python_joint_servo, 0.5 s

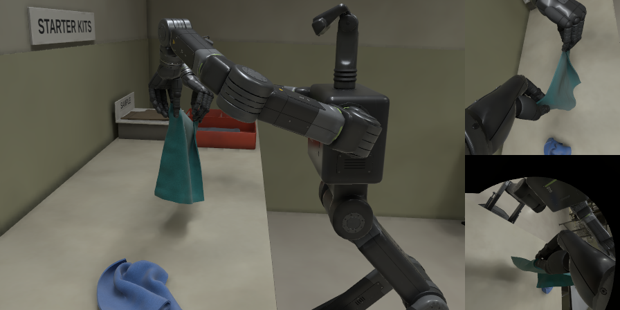R joints 92 31 -62 78 128 -108 -102, 444 -111 314, 13 32 -94, -93 38 0, 0, tips 16 39 125, 22 50 126, 4 46 124, -12 47 122, -28 49 109. L joints 114 28 -81 79 107 -89 0, 492 84 368, -17 20 -97, -54 80 26, 0, tips 16 -38 125, 24 -51 126, 5 -51 127, -12 -47 121, -27 -49 109. Torso joints 283. Base. Camera 320 1231 602, 1 -96 -29, -100 -2 4
right.servo_j([1.611, 0.549, -1.088, 1.367, 2.232, -1.888, -1.774])
right.gripper.move(0.000)
right.move_thumb(0.016, 0.039, 0.125)
right.move_index(0.022, 0.050, 0.126)
right.move_middle(0.004, 0.046, 0.124)
right.move_ring(-0.012, 0.047, 0.122)
right.move_little(-0.028, 0.049, 0.109)
left.servo_j([1.982, 0.485, -1.421, 1.376, 1.867, -1.548, 0.006])
left.gripper.move(0.000)
left.move_thumb(0.016, -0.038, 0.125)
left.move_index(0.024, -0.051, 0.126)
left.move_middle(0.005, -0.051, 0.127)
left.move_ring(-0.012, -0.047, 0.121)
left.move_little(-0.027, -0.049, 0.109)
torso.move(0.283)
base.move(0.000, 0.000, 0.000)

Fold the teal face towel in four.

right.servo_j([1.634, 0.549, -1.131, 1.352, 2.245, -1.875, -1.795])
right.move_thumb(0.017, 0.061, 0.117)
right.move_index(0.020, 0.037, 0.120)
right.move_middle(0.005, 0.041, 0.123)
right.move_ring(-0.012, 0.048, 0.122)
right.move_little(-0.028, 0.050, 0.109)
left.servo_j([1.997, 0.479, -1.427, 1.378, 1.852, -1.554, 0.010])
left.move_thumb(0.017, -0.063, 0.114)
left.move_index(0.020, -0.037, 0.120)
left.move_middle(0.005, -0.043, 0.122)
